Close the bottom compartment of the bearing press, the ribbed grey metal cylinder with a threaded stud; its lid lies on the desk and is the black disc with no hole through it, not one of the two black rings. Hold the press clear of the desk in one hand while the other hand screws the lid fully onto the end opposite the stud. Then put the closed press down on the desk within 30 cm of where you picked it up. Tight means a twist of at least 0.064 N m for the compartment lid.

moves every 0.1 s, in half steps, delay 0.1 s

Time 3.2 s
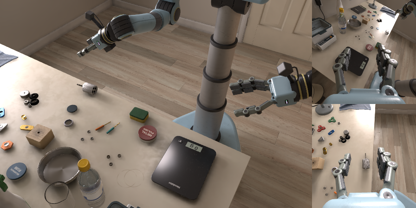C545 R430647474428560534543500591064e513631521 L554628379411543514506479598064e648621436

hold
hold
hold
R500504500 L502504501
R499512502e499512502 L502512501e500512500
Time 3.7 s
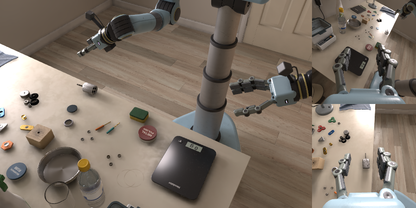C545 R430647474428560534543500590064e513631520 L554628380411543514506479598064e647621436

R499524502e499528502 L500524500e501526498
R500538500e500540500 L500538500e499540497
R500548500e500544500 L500548500e500544500
R500554500e501544503 L500554500e499546502
R502548501e499544502 L499548502e499544502
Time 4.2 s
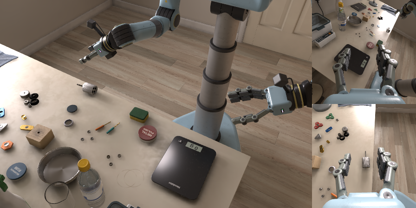C545 R430657475428560534543500590064e513639521 L555637380411543515506479598064e647628436

R500542500e500542500 L499542502e500542500
R500538500e500542500 L502540501e501540498
R500540500e498542499 L502540501e501540498
R502540501e500542500 L500540500e501542498
R502540501e500542500 L500540500e501542498
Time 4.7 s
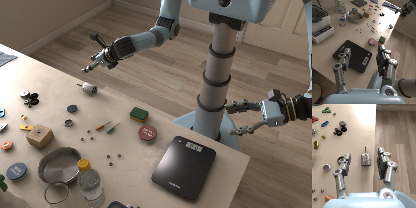C545 R430668474428560534543500590064e513650521 L555649380411543515506479598064e648640437

R499540502e498542499 L500538500e501542498
R499540502e498542499 L500538500e501542498
R500540500e498542499 L500540500e501542498
R500540500e500542500 L499542502e501542498
R500536500e498542499 L499538502e503540497
